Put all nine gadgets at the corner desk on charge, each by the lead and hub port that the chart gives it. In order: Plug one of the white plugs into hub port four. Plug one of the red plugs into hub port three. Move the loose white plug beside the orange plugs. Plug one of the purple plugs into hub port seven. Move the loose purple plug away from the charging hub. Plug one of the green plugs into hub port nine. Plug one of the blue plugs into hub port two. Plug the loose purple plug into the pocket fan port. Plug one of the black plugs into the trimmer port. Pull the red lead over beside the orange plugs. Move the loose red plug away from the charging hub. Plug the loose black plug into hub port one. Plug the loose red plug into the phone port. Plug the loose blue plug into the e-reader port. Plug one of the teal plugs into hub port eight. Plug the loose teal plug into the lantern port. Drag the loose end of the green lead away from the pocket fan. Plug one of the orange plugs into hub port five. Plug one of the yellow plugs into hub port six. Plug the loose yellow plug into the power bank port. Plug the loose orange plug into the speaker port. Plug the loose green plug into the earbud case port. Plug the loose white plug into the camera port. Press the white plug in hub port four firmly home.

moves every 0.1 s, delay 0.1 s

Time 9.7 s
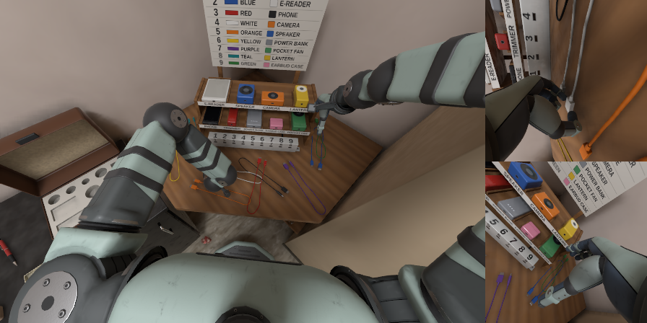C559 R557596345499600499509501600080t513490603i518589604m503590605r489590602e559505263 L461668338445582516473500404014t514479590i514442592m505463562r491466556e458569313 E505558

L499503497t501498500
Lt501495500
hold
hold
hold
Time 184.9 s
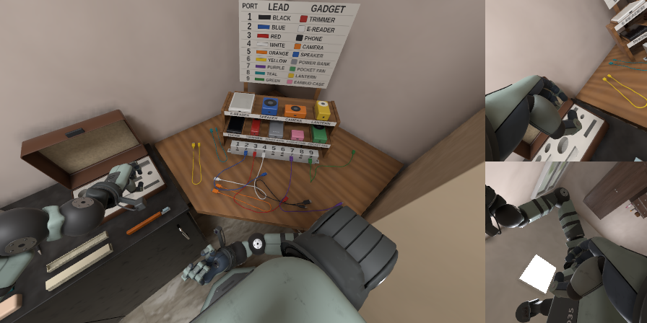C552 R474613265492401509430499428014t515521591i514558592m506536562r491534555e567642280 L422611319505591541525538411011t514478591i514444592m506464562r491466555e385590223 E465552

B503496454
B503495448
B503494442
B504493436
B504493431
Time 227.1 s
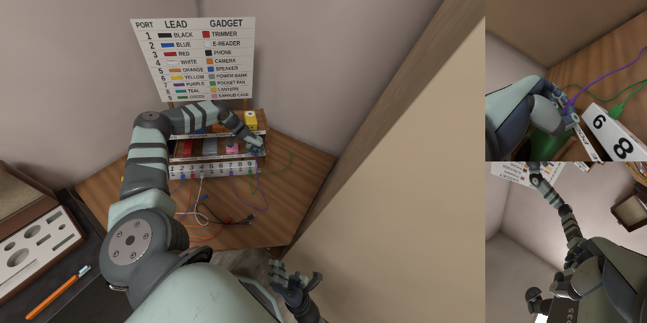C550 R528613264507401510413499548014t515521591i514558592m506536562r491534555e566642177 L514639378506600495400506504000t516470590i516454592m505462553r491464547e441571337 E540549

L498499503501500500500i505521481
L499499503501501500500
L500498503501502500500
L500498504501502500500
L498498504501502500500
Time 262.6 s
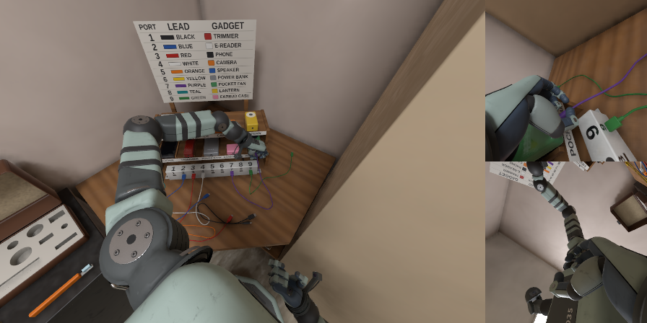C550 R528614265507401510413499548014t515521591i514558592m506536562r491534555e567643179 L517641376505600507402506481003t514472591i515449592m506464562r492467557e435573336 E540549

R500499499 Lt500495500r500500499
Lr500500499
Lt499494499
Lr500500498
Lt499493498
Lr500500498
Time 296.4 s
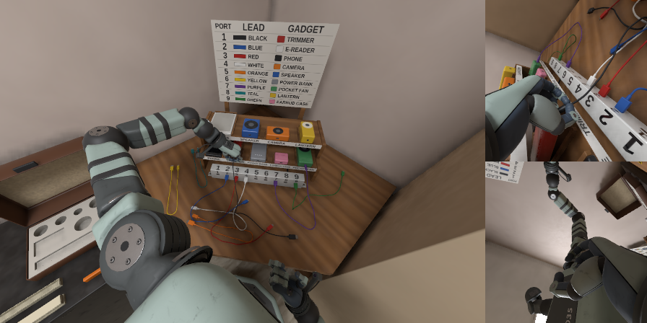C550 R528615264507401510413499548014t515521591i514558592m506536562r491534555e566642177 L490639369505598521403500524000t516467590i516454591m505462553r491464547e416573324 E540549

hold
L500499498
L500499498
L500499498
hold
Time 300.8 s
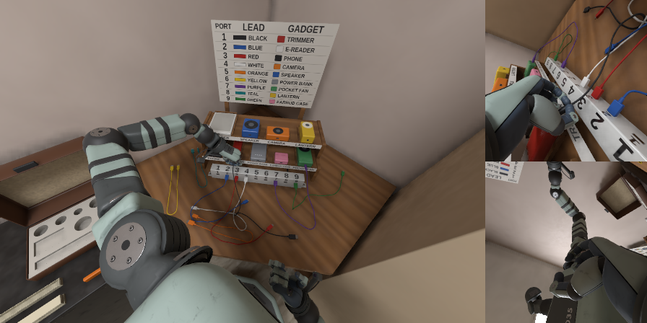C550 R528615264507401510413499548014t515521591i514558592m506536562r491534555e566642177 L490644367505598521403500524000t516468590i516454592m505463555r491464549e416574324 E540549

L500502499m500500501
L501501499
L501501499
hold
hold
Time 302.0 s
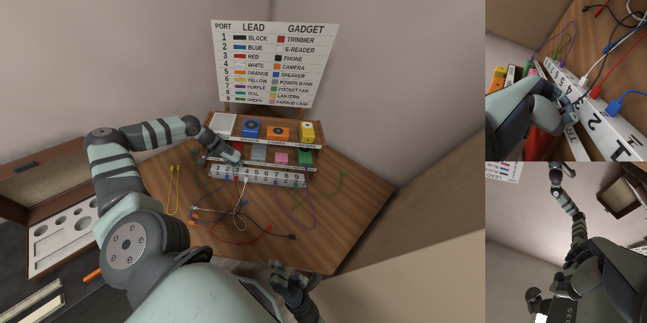C550 R528615264507401510413499548014t515521591i514558592m506536562r491534555e566642177 L490645367505598521403500524000t515468591i516454592m505463556r492465550e416574324 E540549

L500496498i500502499m500500502r500500502
L500496498m500500502
L500496498m500500502
L500496498r500500501
L500496498t499499499
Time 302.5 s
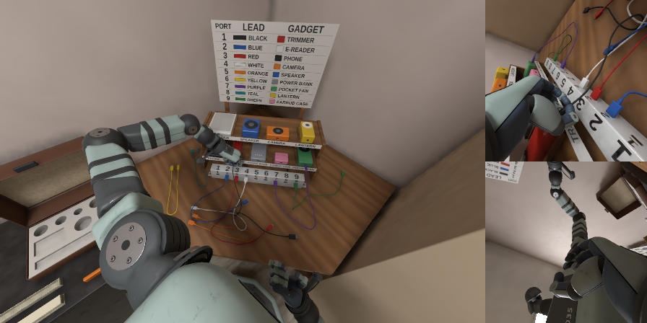C550 R528615264507401510413499548014t515521591i514558592m506536562r491534555e566642177 L490644367505598521403500524000t516468591i515454592m505464559r492465552e415574323 E540549

Lm500500501
L500498499
L500498499r500500501
Li500501499
hold
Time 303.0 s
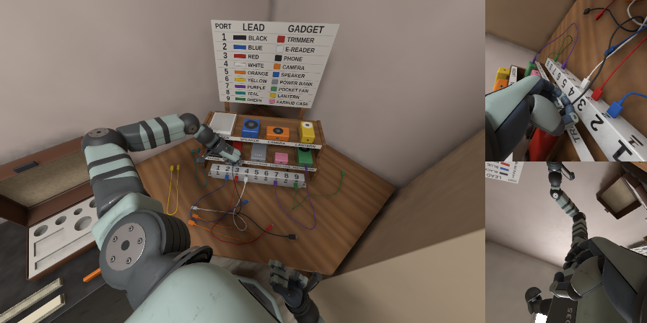C550 R528615264507401510413499548014t515521591i514558592m506536562r491534555e566642177 L490643366505598520403500524000t515469591i515454592m505464560r492466553e415574323 E540549

hold
hold
L500498499
L500496499
L500495499
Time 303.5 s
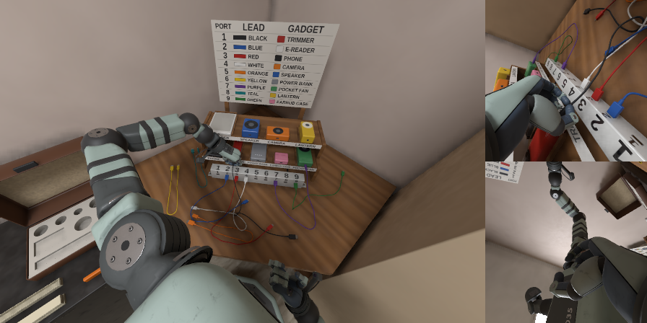C550 R528615264507401510413499548014t515521591i514558592m506536562r491534555e566642177 L490643366505598520403500524000t515468591i515453592m505464560r492466554e415574323 E540549

L501496499
L501496499
L500496500
L500496500
L500496500
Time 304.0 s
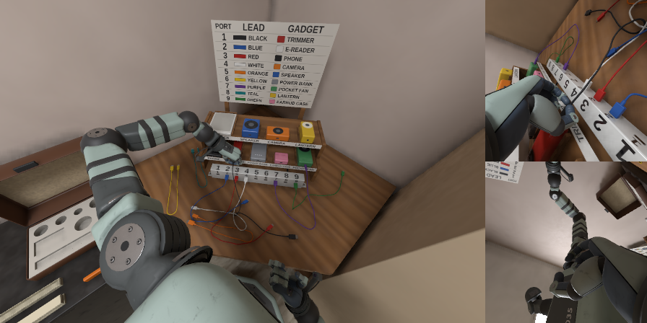C550 R528615264507401510413499548014t515521591i514558592m506536562r491534555e566642177 L490641366505598520403500524000t515469591i515453592m505464560r492466554e415574323 E540549

L500496500
L500496501
L501496501
L501497501
hold
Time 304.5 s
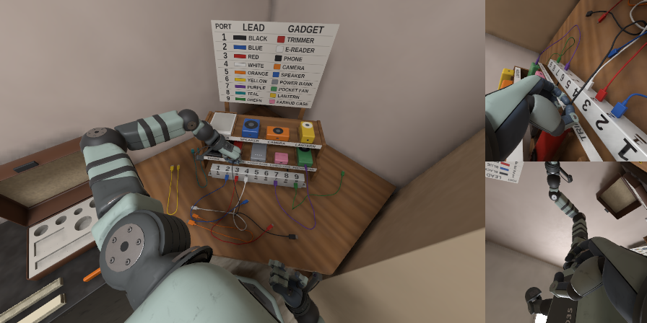C550 R528615264507401510413499548014t515521591i514558592m506536562r491534555e567643178 L490639367505598520403500524000t515469591i515453592m505464560r492466554e415574323 E540549

hold
L500498501t500495498i501505498
L501497501t501491496i502509496m500500499r500500498
L501497502t502486492i503513492m500500497
L501498502r500500498
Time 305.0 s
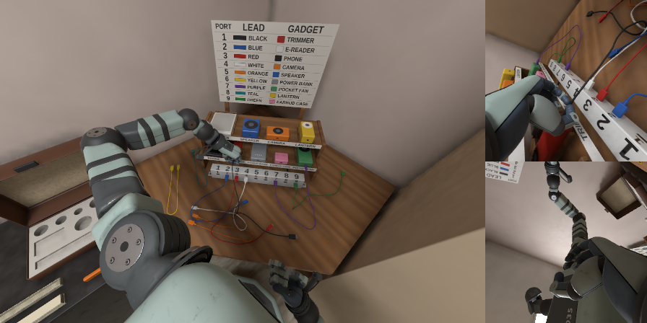C550 R528615264507401510413499548014t515521591i514558592m506536562r491534555e567643178 L490639367505598520403500524000t516469591i517454592m505464560r492466553e415574323 E540549

L501498502t500486491m500500497r500500498
L501499504m500500497r500500498
L500500505r500500498
L500500506
L501500507m500500498r500499498
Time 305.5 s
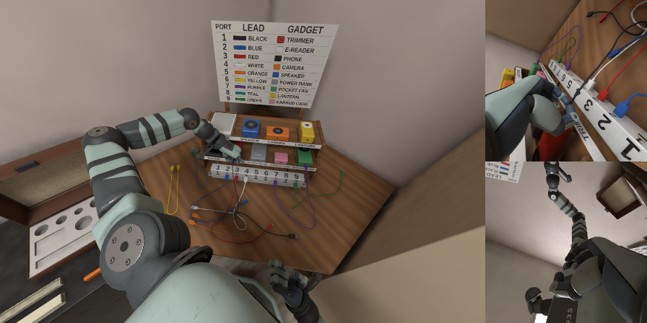C550 R528615265507401510413499548014t515521591i514558592m506536562r491534555e566643178 L490639368505598520403500525000t516469591i516454592m506464555r492466550e416573325 E540549

L501500508
L501500509
L500501510m500499499r500499498
hold
hold
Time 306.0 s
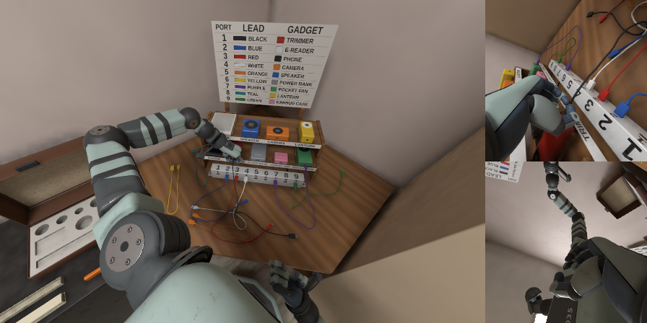C550 R528615265507401510413498548014t515521591i514558592m506536562r491534555e566643179 L490639369505598520403500525000t517469591i516454591m506463553r491464548e416573326 E540549

hold
L499501510t500484490i503513492
hold
L500501511
hold
L500501512
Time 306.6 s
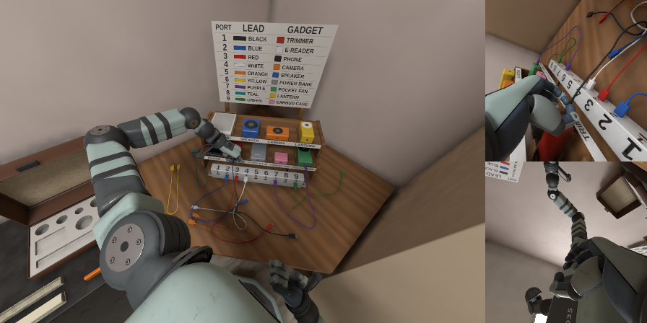C550 R528615265507401509413498548014t515521591i514558592m506536562r491534555e566643179 L490639369505598520403500525000t517468591i516454591m506463553r491464547e417573326 E540549

L499502512
L500502513
hold
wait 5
L500502514t500483489i503514491
L500503514
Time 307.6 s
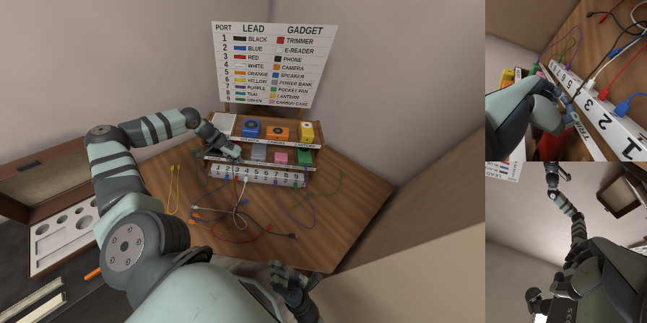C550 R528615265507401509413498548014t515521591i514558592m506536562r491534555e566643180 L490639369505598520403500525000t517468591i516454591m506463553r491464547e417573327 E540549

L499503514i503515491
L499503514
L500502515
L501502515
L500502515
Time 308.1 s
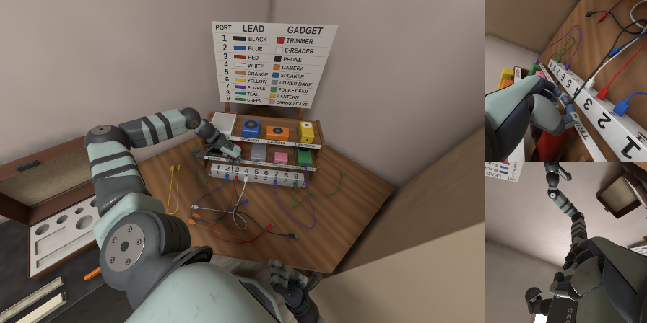C550 R528615265507401509413498548014t515521591i514558592m506536562r491534555e567643180 L490639370505598520403500525000t517468591i516454591m506463553r491464547e417573327 E540549

L499502516
L500502516
L501502516
hold
L500501517
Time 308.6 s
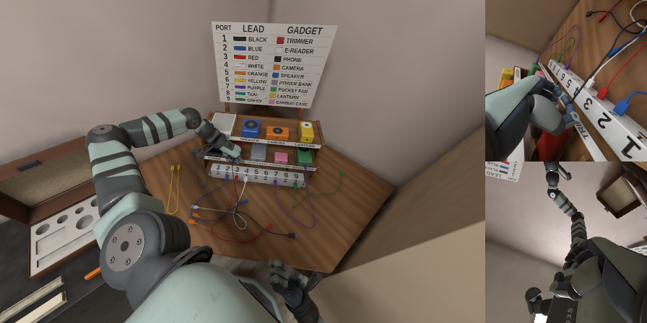C549 R528615265507401509412498548014t515521591i514558592m506536562r491534555e566643180 L490640370505598520403500526000t517468591i516454591m506463553r491464547e417573328 E540549

hold
L500501513
L499500511
L499500508
L499500506
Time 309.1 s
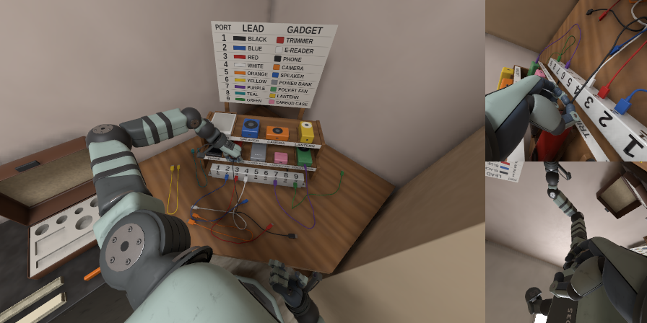C550 R528615265507401509413498548014t515521591i514558592m506536562r491534555e566643179 L490640370505598520403500525000t517468591i516454591m506463553r491464547e417573327 E540549

L499499505
L499499505
hold
hold
L499500503
L499501501i503515491
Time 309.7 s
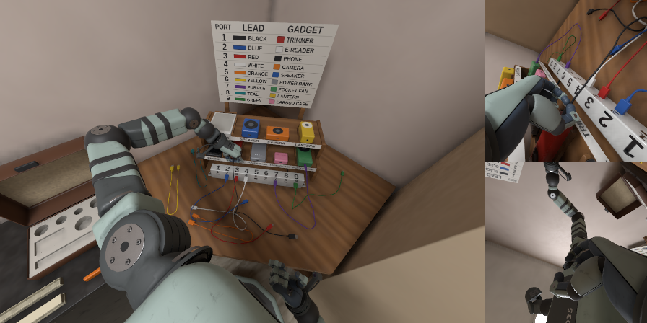C550 R528615264507401510413499548014t515521591i514558592m506536562r491534555e566643178 L490640369505598520403500525000t517468591i516454591m506463553r491464547e417573326 E540549

Lt500488492i502510494m500500502r500501502
Lt498497497i500501499m500501506r500501504
Lt498504499i499495500m500501507r500503506
Lt498505499i499494500m500500505r500502506
L500499501t498506500i499494501m500500502r500501505
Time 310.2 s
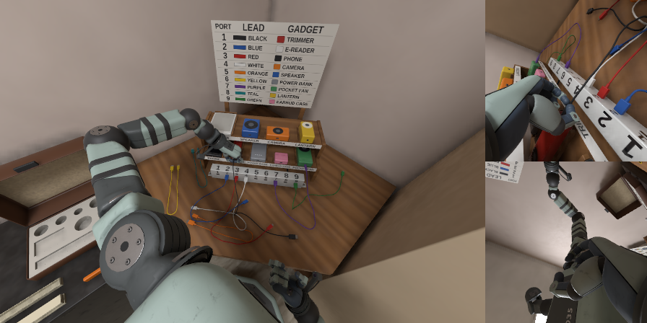C550 R528615264507401510413499548014t515521591i514558592m506536562r491534555e566643178 L490640369505598520403500524000t516468590i516453591m506464558r492465550e416573325 E540549

Li499495501m500500502
L501499500t500501500
Lt500501500i499496501
Lt500501500i500499500m500500502
L499498498t500502500i500499500
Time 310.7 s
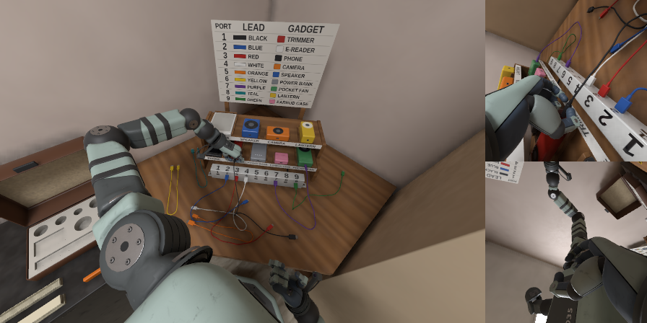C550 R528615264507401510413499548014t515521591i514558592m506536562r491534555e566642177 L490640369505598521403500524006t514474590i515446592m506464561r492466555e416573324 E540549

L499492497t500503500i500499500
L499485496
L498475491
L496470484500501500500t500498500i500502500
L494478473499507501500t500499500i500502499
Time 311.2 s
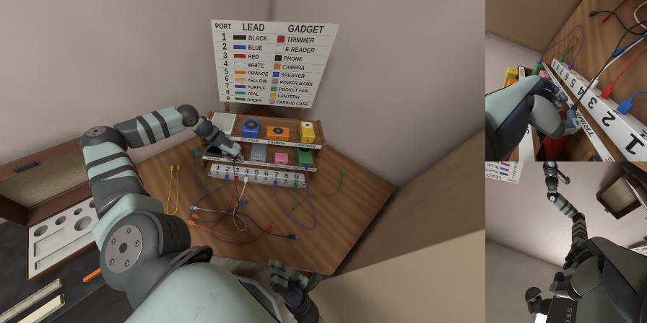C550 R528615264507401510413499548014t515521591i514558592m506536562r491534555e566642177 L490634367505598521403500524010t514476590i514444592m506464563r492466555e415573323 E540549

L493491464497515502500t501494498i501507497m500500498r500500499
L491502457495521503500t500498500i500502500m499500500r500500501
L489509452495524503500t500497499i500503499m500500499r500500499
L487516451495525503500t501492497i501507497m500500498r500500498
L486522452495526504500t500501501i500499501m500500501r500500501
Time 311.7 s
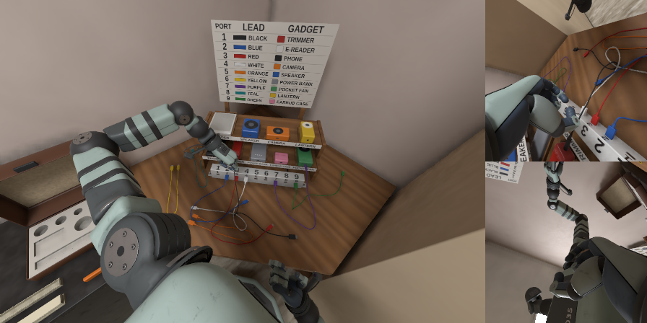C550 R528615264507401510412499548014t515521591i514558592m506536562r491534555e566642177 L486631348507599513413499550004t515473590i515449591m505464562r492466555e411574319 E540549

L486528455495526504500t500499500i500502500m500499500r500500501
L487532458495525505500t499505502i499495502m500500502
L488535461496525505500
L489536464497524505500
L490532470498516503500i500499501
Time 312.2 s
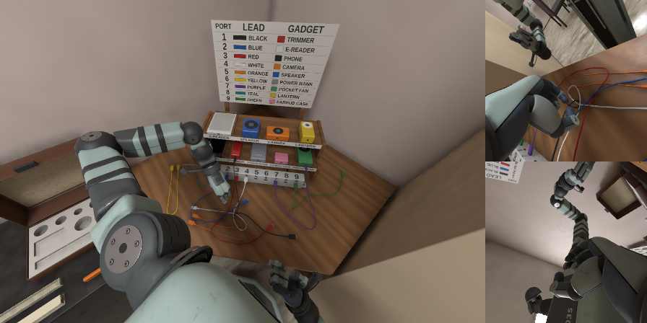C550 R528615264507401510413499548014t515521591i514558592m506536562r491534555e567642177 L479646325503600503445499584004t514472590i515449591m505464562r492466555e413575322 E540549

L492525478499508501500
L495514488
hold
L501500499
hold
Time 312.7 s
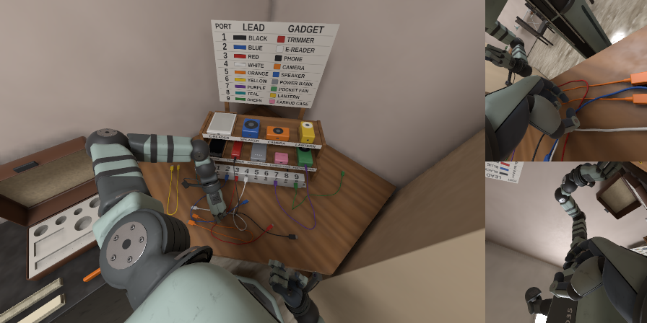C550 R528615264507401510413499548014t515521591i514558592m506536562r491534555e567642177 L475657316500600500460500591006t514474590i515448592m505464563r492466555e416576324 E540549

L500501498
L497508496500499501500
L495516494500497500500
L496519495500496500500
L499517497500496500500
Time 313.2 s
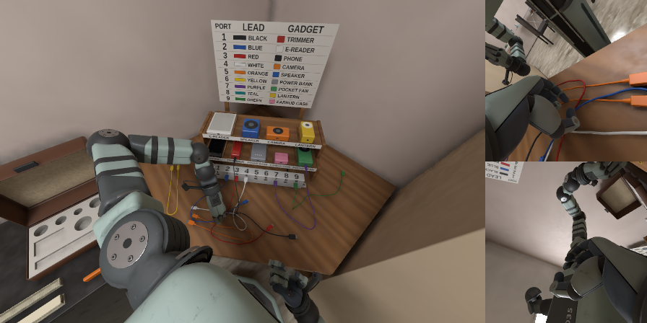C550 R528615264507401510413499548014t515521591i514558592m506536562r491534555e566642177 L474661315500600500458500591006t514474590i515448592m505464563r492466555e416576324 E540549

L501513499
L501509499t500498500i500502500
L500504499t500495500i500505500
Le500503499
Li501505500
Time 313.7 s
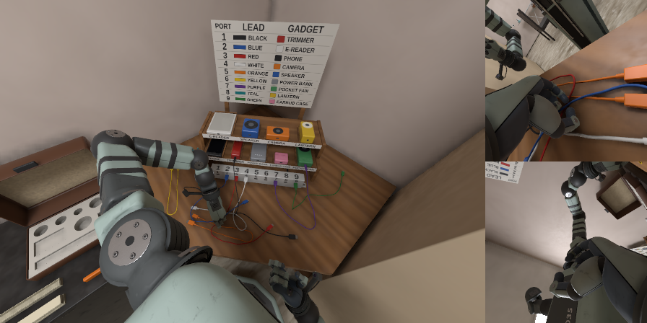C550 R528615264507401510413499548014t515521591i514558592m506536562r491534555e566642177 L474668315500600500455500589003t514472590i515449592m505464563r492466555e417577325 E540549

Lt501497501i501505500
Li501505499
Lt500497500i500505499
Lt500496500i501505499
Lt500495499
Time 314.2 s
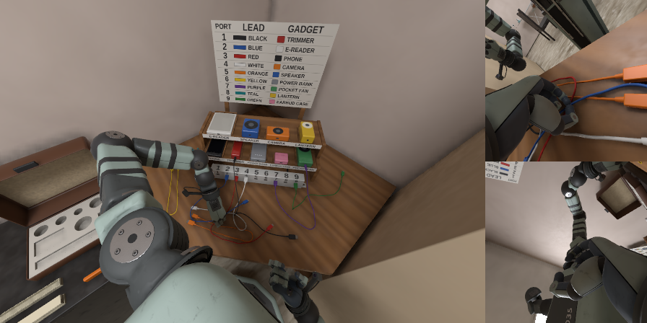C550 R528615264507401510413499548014t515521591i514558592m506536562r491534555e566642177 L474668315500600500455500589000t515468591i516455592m505464563r492466555e417578325 E540549

Lt500499499i500502499
Lt500494496i500506496m500500499r500500499
Lt501491494i501510493m500500497r500500497
Lt502488493i503511492
Lm500500497
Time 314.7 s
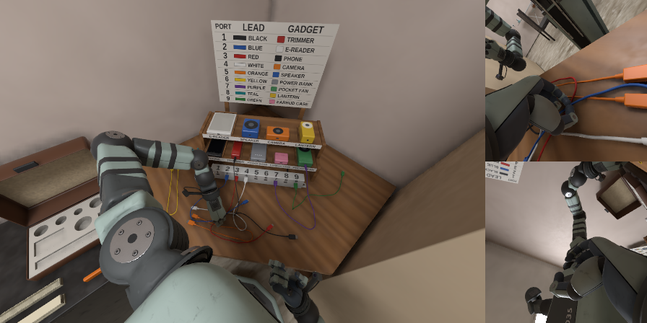C550 R528615264507401510413499548014t515521591i514558592m506536562r491534555e566642177 L474668315500600500455500589000t515468591i516456592m506464562r492466554e417578325 E540549

Li502511493m500500497r500500498
Lr500500498
Lm500500497r500500498
Lr500500498
L498495498500497500500m500500497r500500498
L494491498500493500500r500499498
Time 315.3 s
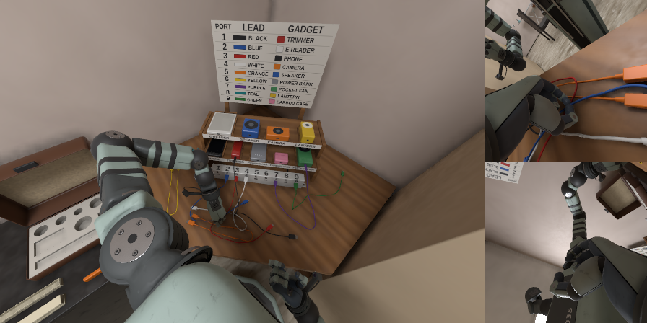C550 R528615264507401510413499548014t515521591i514558592m506536562r491534555e566642177 L474668315500600500454500589000t515467591i516456592m506464556r492466550e417578325 E540549

L485490498500487500500m500500498r500499498
L475491499500481500500m500499498
L469490501500478500500r500499499
L467487503500478500500r500499499
L467482506500478500500
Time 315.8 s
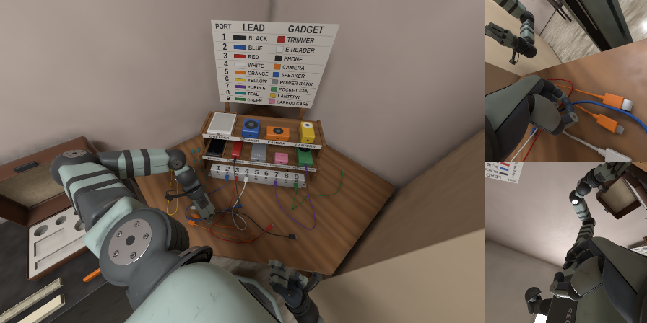C550 R528615264507401510412499548014t515521591i514558592m506536562r491534555e567643178 L462662315500600500430500571000t515467591i516456592m506463553r492465548e403580310 E540549

L470479509500479500500r500499499
L482485506500487501500
L494494502500495501500
L500499500
hold
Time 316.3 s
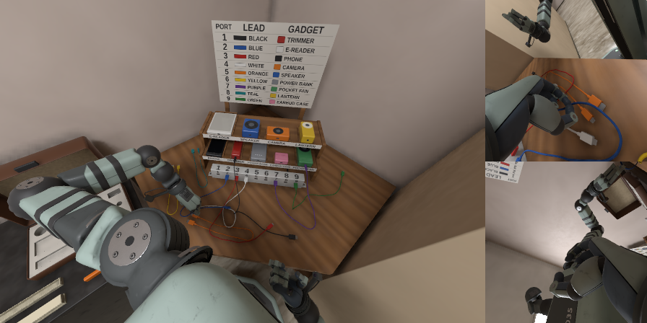C550 R528615264507401510413499548014t515521591i514558592m506536562r491534555e567643178 L452656318500600500415500552000t515467591i516456592m506463553r492464547e394582292 E540549

hold
hold
L507488501
L514475504e502495507
L519466507500498500500e503491509
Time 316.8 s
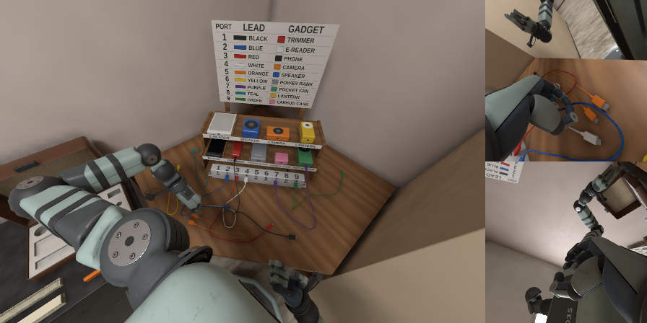C550 R528615264507401510413499548014t515521591i514558592m506536562r491534555e567643178 L454652319500600500415500552000t515467591i516456592m506463553r492464547e394582292 E540549

L519463508500496500500e503490508
L514461511500495500500e502487508
L505463512500493501500e500487504
L494468513500491500500e497486495
L484475514500487500500e495484486
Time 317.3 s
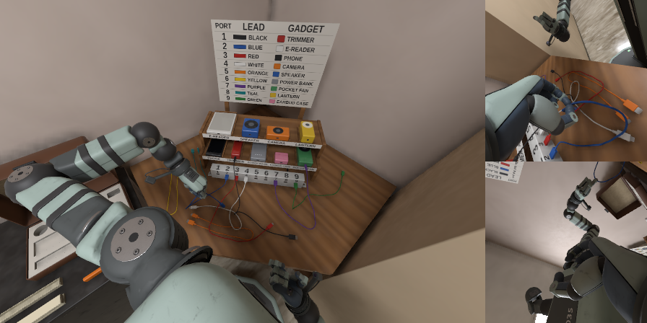C550 R528614264507401510413499548014t515521591i514558592m506536562r491534555e566643177 L460633325499600500410499544000t515467591i516456592m506463553r492464547e395576296 E540549

L473485515500478500500e489487472
L467493515500471500500e489494464
L467500513500476500500
L473504510500487500500
L483505506501495500500
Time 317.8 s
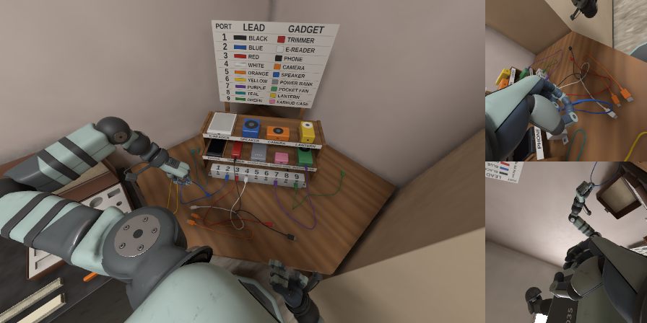C550 R528614264507401510413499548014t515521591i514558592m506536562r491534555e567643178 L446628333500600499400500508000t515467591i516456592m506463553r492464547e391571284 E540549

L492503502
L498501500
hold
hold
hold
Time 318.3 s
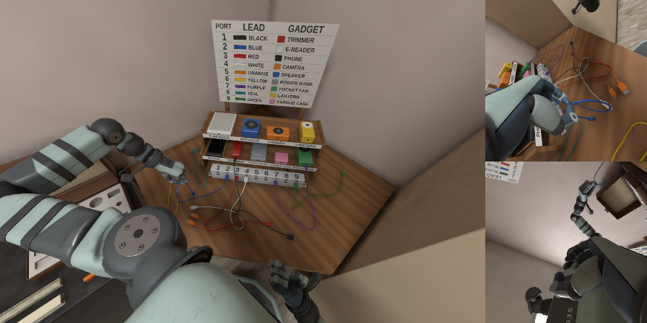C550 R528615264507401510413499548014t515521591i514558592m506536562r491534555e567642178 L442629334500600500400500505000t515467591i516456592m506463553r492464547e390571281 E540549

hold
hold
hold
L500499498
hold
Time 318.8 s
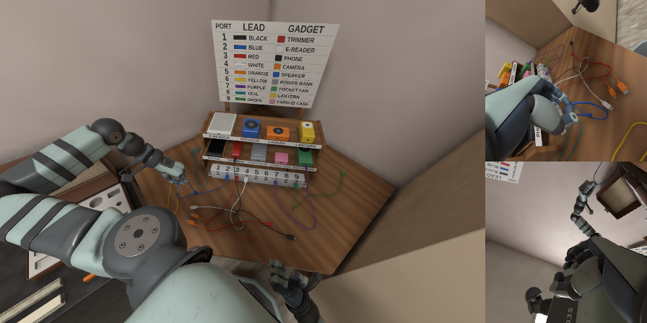C550 R528615264507401510413499548014t515521591i514558592m506536562r491534555e567642178 L442630334500600500400500505000t515467591i516456592m506463553r492464547e390571281 E540549

hold
hold
hold
hold
hold
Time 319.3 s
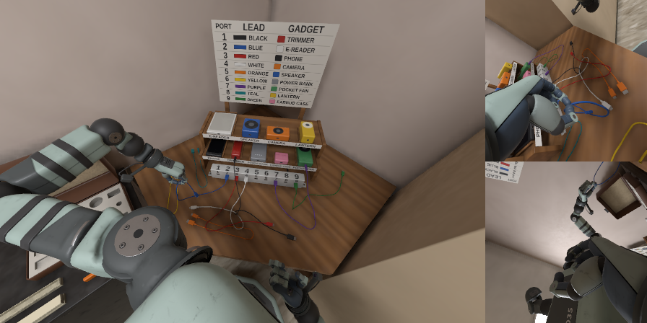C550 R528615264507401510413499548014t515521591i514558592m506536562r491534555e567643178 L442629334500600500400500505000t515467591i516456592m506463553r492464547e390571281 E540549

L499495499500491500500
L498492499500482500500
L496490499500477500500
L494490500500475500500
L492494502500473500500
